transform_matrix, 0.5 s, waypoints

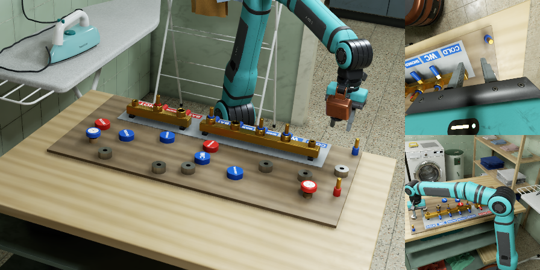R 445 536 113, 0 0 -100, -8 100 0, 37. Base. Camera 2171 1006 1004, -77 -42 -48, -50 86 6
matrix: -0.997 -0.080 0.004 0.445 -0.080 0.997 -0.003 0.536 -0.004 -0.003 -1.000 0.113; gripper: 0.037
base: 0.000 0.000 0.000

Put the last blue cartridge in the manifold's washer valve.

matrix: -0.992 -0.126 -0.006 0.411 -0.126 0.992 0.004 0.585 0.005 0.004 -1.000 0.099
